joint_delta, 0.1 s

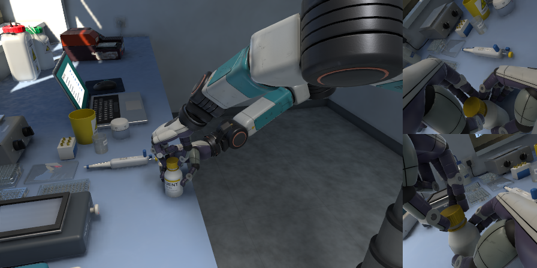R joints 72 -12 -106 47 -100 -7 -110, 556 358 48, -18 89 -42, 95 27 14, 38, tips 16 18 122, 21 72 123, 4 71 123, -13 67 120, -27 68 107. L joints -48 123 27 107 60 -41 78, 553 358 102, 0 0 -100, -97 -24 0, 22, tips 16 -28 122, 24 -65 123, 5 -65 123, -8 -29 64, -17 -31 57. Torso joints 449. Camera 159 827 509, 48 -73 -48, -84 -55 -1

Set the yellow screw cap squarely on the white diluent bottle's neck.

R501498497498499498504485t501531490i499484497m500491497r500496499l500500500 L542515421470619647279485t502471488i497515496m500515494r500500499l501500501
